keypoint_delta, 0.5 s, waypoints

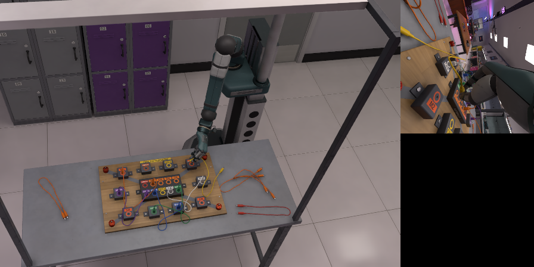R 134 1740 1267, -52 79 -33, 24 -24 -94, 0, tips 14 36 124, 17 57 125, 7 45 63. Base. Camera 1846, 8 77 63, 100 -10 0

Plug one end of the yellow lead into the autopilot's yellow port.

R525559517461459481471465483t502511496i501490495m500500500 B500500501
